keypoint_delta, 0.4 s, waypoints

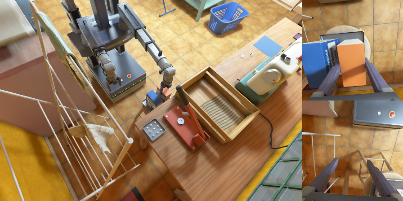R -218 997 599, 0 100 0, 79 0 62, 80. L 168 997 583, -1 100 0, 79 1 62, 58. Camera 1613, 6 89 44, 100 -6 0

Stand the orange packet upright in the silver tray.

R500510500 L499510500493500494507500505
